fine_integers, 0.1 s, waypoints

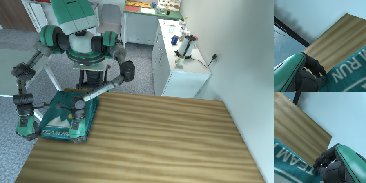R 655 -124 96, -7 -1 -100, 100 2 -7, 0, tips 14 52 120, 26 53 125, 4 57 126, -13 50 122, -27 51 109. L 657 96 96, -4 1 -100, -100 6 4, 0, tips 18 -45 122, 24 -58 126, 5 -57 126, -13 -50 122, -28 -53 109. Base. Camera 913 361 829, -64 7 -76, -1 99 10
65550,-12429,9576,-21732,-22084,936,0,1430,5153,11952,2571,5336,12516,366,5717,12584,-1259,4954,12176,-2733,5118,10899,65698,9595,9553,21350,-22720,-566,0,1786,-4532,12179,2409,-5846,12609,475,-5748,12584,-1275,-5029,12172,-2766,-5261,10903,0,0,0

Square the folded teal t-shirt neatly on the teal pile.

65608,-12457,9085,-21816,-22159,866,0,1926,7110,10745,1937,3651,11683,458,4563,12028,-1258,4981,12172,-2715,5208,10900,65785,9619,9067,21302,-22668,-745,0,1995,-7148,10726,1983,-3810,11657,494,-4602,12043,-1275,-5114,12174,-2758,-5257,10904,49,1,1
